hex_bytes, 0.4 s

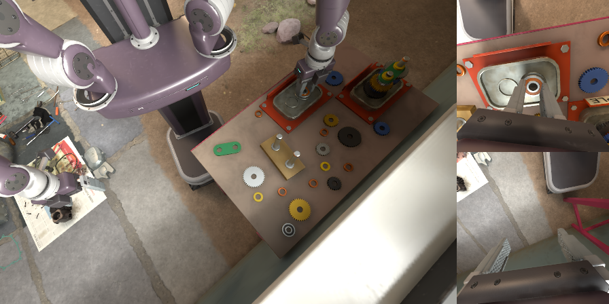R -484 592 89, 0 100 0, 91 0 42, 94. L 206 585 423, 0 100 0, 94 0 34, 30. Base. Camera 1453, -8 94 34, 100 8 0

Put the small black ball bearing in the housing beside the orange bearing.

8027FB8028008008000008047FE7DA800800800AEA800800800
